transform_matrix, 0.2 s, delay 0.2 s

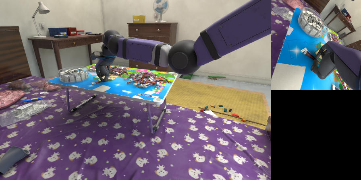R 686 -200 220, -8 0 -100, 87 -49 -7, 0, tips 18 36 104, 19 58 104, 7 33 70, -8 29 64, -17 31 56. Base. Camera 244 413 494, 37 -84 -40, -92 -40 -1
matrix: 0.488 0.869 -0.075 0.686 0.872 -0.490 0.001 -0.200 -0.036 -0.066 -0.997 0.220; gripper: 0.000; thumb: 0.018 0.036 0.104; index: 0.019 0.058 0.104; middle: 0.007 0.033 0.070; ring: -0.008 0.029 0.064; little: -0.017 0.031 0.056
base: 0.000 0.000 0.000

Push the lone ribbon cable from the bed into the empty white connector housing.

matrix: 0.579 0.812 -0.073 0.682 0.814 -0.580 0.011 -0.196 -0.034 -0.066 -0.997 0.219; thumb: 0.019 0.042 0.100; index: 0.020 0.053 0.101; middle: 0.007 0.032 0.070; ring: -0.008 0.029 0.063; little: -0.016 0.030 0.057
